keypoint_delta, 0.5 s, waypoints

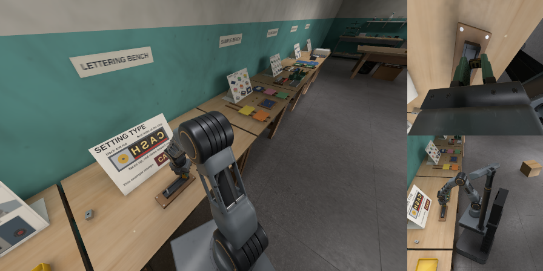R -105 641 424, 13 99 7, 96 -11 -24, 24. Base. Camera 731, 0 66 75, 100 0 0

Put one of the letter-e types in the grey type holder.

R468494463550485545524486530 B500500500
